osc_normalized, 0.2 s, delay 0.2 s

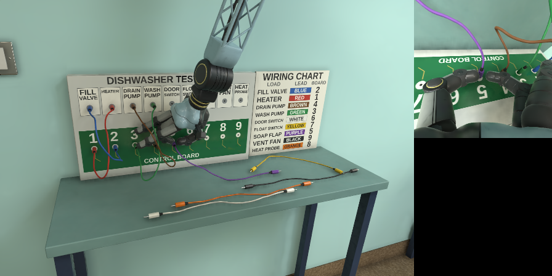R 847 122 112, 54 10 -84, 21 95 24, 12, tips 0 -20 158, 30 120 161, 0 16 160, -30 118 163. Camera 118 626 450, 70 -62 -34, -66 -75 3

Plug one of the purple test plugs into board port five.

[-0.018, 0.007, -0.042, 0.000, 0.000, -0.001, 0.73, 0.000, 0.000, 0.000, 0.000, 0.000, 0.000, 0.000, 0.000, 0.000, 0.000, 0.012, -0.010]
